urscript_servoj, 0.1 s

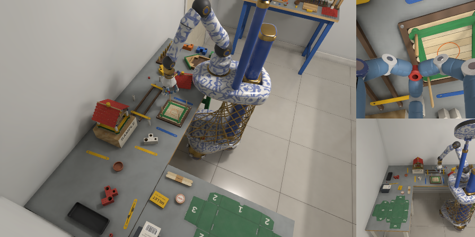R joints -29 27 12 122 -10 31 -73, 357 241 117, 0 0 -100, -51 86 0, 10, tips 0 -13 132, 11 6 132, -11 7 132. Torso joints 583. Base. Camera 140 1223 1183, 9 -59 -80, -98 -19 3
servoj([-0.5068, 0.4763, 0.2020, 2.1343, -0.1729, 0.5445, -1.2677])
rq_move(237)
set_thumb([0.000, -0.013, 0.132])
set_index([0.011, 0.006, 0.132])
set_middle([-0.011, 0.007, 0.132])
set_torso([0.583])
set_base([0.000, 0.000, 0.0000])

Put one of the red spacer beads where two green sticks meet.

servoj([-0.5056, 0.4824, 0.1983, 2.1569, -0.1782, 0.5169, -1.2660])
rq_move(255)
set_thumb([0.000, -0.011, 0.131])
set_index([0.007, 0.004, 0.130])
set_middle([-0.008, 0.005, 0.130])
set_base([0.000, 0.000, 0.0001])
